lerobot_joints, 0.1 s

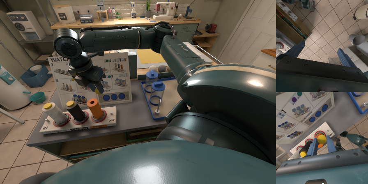R joints 94 38 -87 109 88 -101 -47, 438 -158 1090, 8 -15 -99, -89 -46 0, 29. L joints 140 84 -111 111 -74 115 -150, 330 419 1206, 0 0 -100, 0 100 0, 110. Torso joints 473. Base. Head -45 46. Camera 86 -57 1403, 49 -49 -72, -71 -71 0
{"right_j1.pos": 94.2, "right_j2.pos": 37.8, "right_j3.pos": -86.6, "right_j4.pos": 108.7, "right_j5.pos": 87.9, "right_j6.pos": -101.4, "right_j7.pos": -47.2, "right_grip.pos": 26, "left_j1.pos": 140.3, "left_j2.pos": 84.4, "left_j3.pos": -110.9, "left_j4.pos": 111.4, "left_j5.pos": -74.1, "left_j6.pos": 115.2, "left_j7.pos": -150.2, "left_grip.pos": 100, "t1.pos": 473.5, "forward.pos": 0.0, "left.pos": 0.0, "turn_left.pos": 0.0, "pan.pos": -44.9, "tilt.pos": 45.7}

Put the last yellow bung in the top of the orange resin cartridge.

{"right_j1.pos": 92.9, "right_j2.pos": 31.6, "right_j3.pos": -88.1, "right_j4.pos": 104.8, "right_j5.pos": 86.3, "right_j6.pos": -99.3, "right_j7.pos": -44.8, "right_grip.pos": 21, "left_j1.pos": 140.3, "left_j2.pos": 84.4, "left_j3.pos": -110.9, "left_j4.pos": 111.6, "left_j5.pos": -74.1, "left_j6.pos": 115.2, "left_j7.pos": -150.0, "left_grip.pos": 100, "t1.pos": 474.1, "forward.pos": 0.0, "left.pos": 0.0, "turn_left.pos": 0.0, "pan.pos": -44.8, "tilt.pos": 45.7}
